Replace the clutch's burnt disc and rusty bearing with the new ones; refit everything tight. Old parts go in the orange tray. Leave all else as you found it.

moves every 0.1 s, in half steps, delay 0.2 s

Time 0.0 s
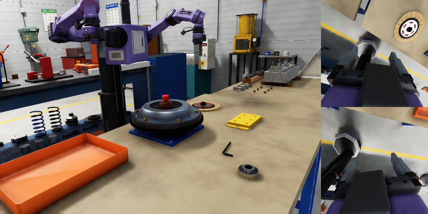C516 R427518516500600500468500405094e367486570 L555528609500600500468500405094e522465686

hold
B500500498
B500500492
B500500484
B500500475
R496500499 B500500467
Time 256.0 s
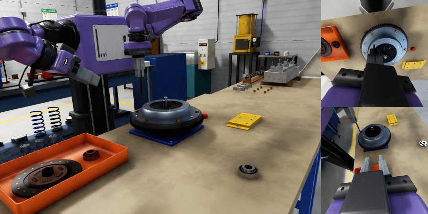C516 R452526411553553567578500438027e355494422 L483534479500600500583500556005e537467542

L638500476500472500500e527522545
L638500476500472500500e522522536
L636502476500474498500e516516527
L630506477500474498500e513518518
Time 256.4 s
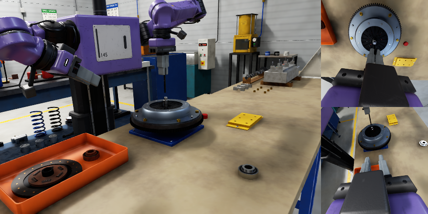C516 R453526411553553567578500438027e355494422 L504533475499600500573500568005e542469549

L611522480500478498500e511524510
L586538484500482498500e510530504
L553558489
L525568494
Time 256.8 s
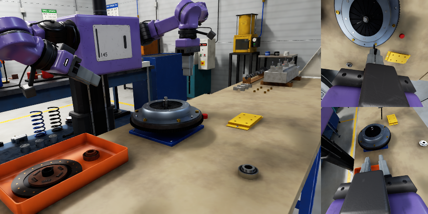C516 R453526411553553566578500438027e355494422 L528536471499600501561500579005e545474553

L507560497498498500500
L500542500
L500522502
hold
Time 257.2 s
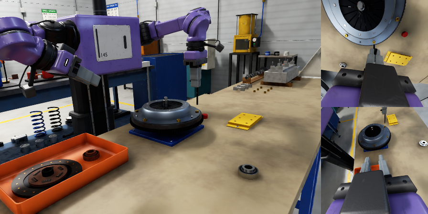C516 R453526411553553567578500438027e355494422 L531547470499600501559500581005e546479552

L500502500
hold
hold
hold
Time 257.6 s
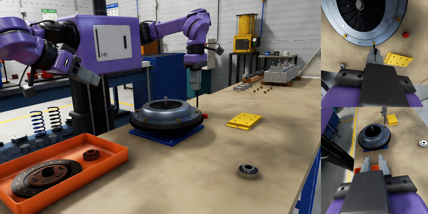C516 R453526411553553567578500438027e355494422 L531548470499600500559500581005e546480552

hold
L498498500
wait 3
L500504500
L500510500
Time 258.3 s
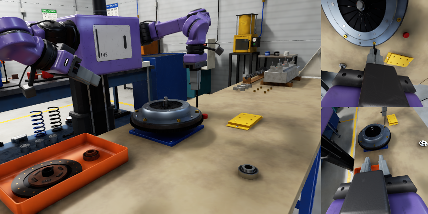C516 R453526411553553567578500438027e355494422 L531548470499600500559500581005e546480552

L500516502500498500500
L500518502
L500514502
L500510500
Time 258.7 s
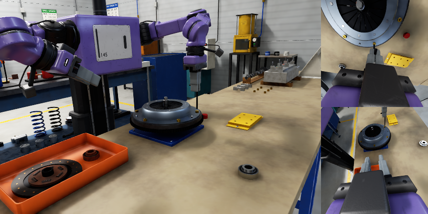C516 R453526411553553567578500438027e355494422 L531550470499600500559500581005e546480552

L500508500
L500508500
hold
L500504500
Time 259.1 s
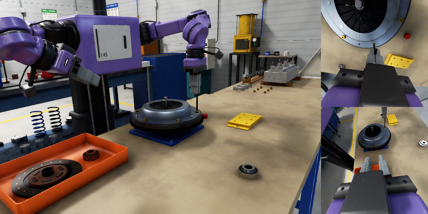C516 R453526411553553567578500438027e355494422 L531552470500600500559500581005e546481551

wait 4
L500502500
hold
L500504500
hold
